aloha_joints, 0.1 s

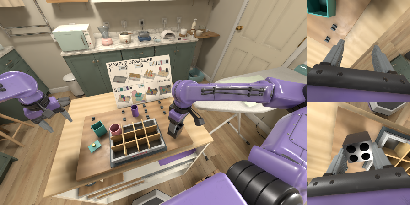R joints 146 68 43 136 -42 -98 63, 358 -240 130, 0 0 -100, -42 91 0, 58. L joints 137 38 39 92 -27 -89 82, 538 251 167, 0 0 -100, -38 92 0, 66. Torso joints 698. Base. Camera 125 -31 586, 65 -26 -71, -37 -93 0
[2.397, 0.661, 0.689, 1.607, -0.480, -1.560, 1.426, 0.70, 2.553, 1.188, 0.747, 2.368, -0.739, -1.716, 1.106, 0.62, 0.698, 0.000, 0.000, 0.000]

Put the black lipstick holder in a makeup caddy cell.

[2.394, 0.662, 0.689, 1.604, -0.480, -1.560, 1.423, 0.70, 2.552, 0.957, 0.831, 2.208, -0.583, -1.661, 1.238, 0.51, 0.698, 0.000, 0.000, 0.000]
